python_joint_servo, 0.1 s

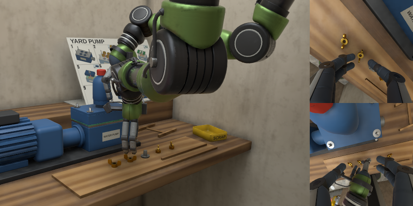R joints -17 19 86 36 -87 118, 569 -9 199, 0 0 -100, -13 -99 0, 72, tips 0 -46 146, 12 43 147, -12 43 147. L joints -23 2 84 22 -52 144, 490 16 56, 1 0 -100, 64 -76 0, 29, tips 0 24 146, 12 -23 147, -12 -23 146. Torso joints 729. Base. Camera -199 574 375, 71 -67 -21, -68 -73 3
right.servo_j([-0.289, 0.330, 1.510, 0.629, -1.518, 2.062])
right.gripper.move(0.072)
right.move_thumb(0.000, -0.046, 0.146)
right.move_index(0.012, 0.043, 0.147)
right.move_middle(-0.012, 0.043, 0.147)
left.servo_j([-0.396, 0.038, 1.474, 0.379, -0.900, 2.521])
left.gripper.move(0.029)
left.move_thumb(0.000, 0.024, 0.146)
left.move_index(0.012, -0.023, 0.147)
left.move_middle(-0.012, -0.023, 0.146)
torso.move(0.729)
base.move(0.000, 0.000, 0.000)

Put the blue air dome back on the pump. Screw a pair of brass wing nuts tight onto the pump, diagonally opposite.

right.servo_j([-0.275, 0.292, 1.549, 0.623, -1.507, 2.080])
right.gripper.move(0.067)
right.move_thumb(0.000, -0.042, 0.146)
right.move_index(0.012, 0.039, 0.147)
right.move_middle(-0.012, 0.039, 0.147)
left.servo_j([-0.397, 0.035, 1.478, 0.379, -0.901, 2.522])
left.move_index(0.012, -0.024, 0.147)
